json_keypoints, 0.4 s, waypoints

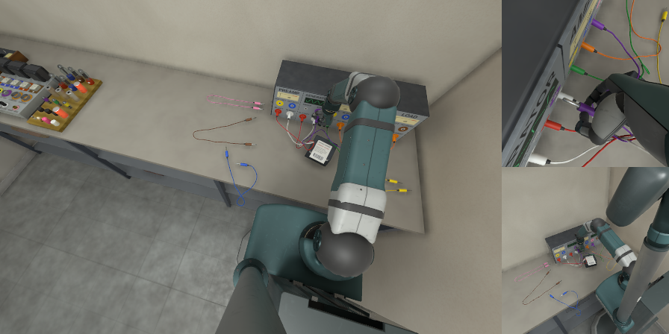R 694 33 955, 26 57 -78, -18 -76 -62, 1, tips 16 35 105, 18 58 108, 6 45 62. Base. Camera -2 189 1756, 40 11 -91, 26 -96 0
{"arm": {"points": [662.3, -35.6, 1048.0, 695.6, 41.3, 961.5, 691.7, 25.2, 948.2], "thumb": [16.3, 35.0, 105.3], "index": [18.4, 57.7, 107.6], "middle": [6.2, 44.6, 62.4]}, "base": [0.0, 0.0, 0.000]}

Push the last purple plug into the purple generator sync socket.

{"arm": {"points": [668.1, -36.6, 1048.2, 696.8, 39.8, 959.7, 693.0, 24.5, 947.4], "thumb": [17.9, 49.8, 97.3], "index": [22.3, 40.8, 96.6], "middle": [6.2, 44.7, 62.3]}, "base": [0.1, 0.0, 0.000]}
